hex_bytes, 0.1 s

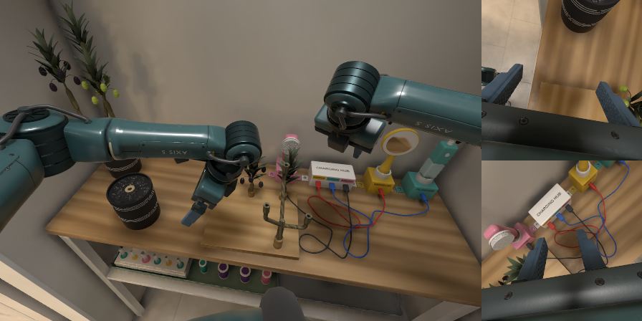R 232 328 406, 35 84 41, 75 1 -66, 42. L -102 427 339, -50 86 10, 18 -1 98, 104. Base. Head 8 42. Camera 580, 0 67 74, 100 0 0

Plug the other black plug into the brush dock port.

8008008008008008009E682B7D47EE8058137FC0ED800800800800800
